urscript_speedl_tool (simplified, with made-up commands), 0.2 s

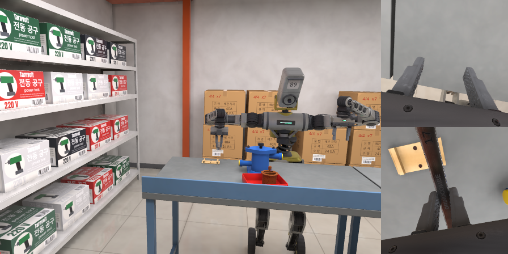R 186 412 1690, -1 100 0, 99 1 -13, 16. L 859 318 1500, 0 100 0, -99 0 15, 60. Base. Camera 1384, 0 17 99, 100 -1 0

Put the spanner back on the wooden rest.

right: speedl(in_tool([0.042, -0.029, 0.050, -0.04, 0.00, -1.18]), a=5)
right: rq_move(254)
left: speedl(in_tool([0.000, 0.000, 0.000, 0.00, 0.00, 0.00]), a=5)
left: rq_move(117)
set_base([0.000, 0.000, 0.00])
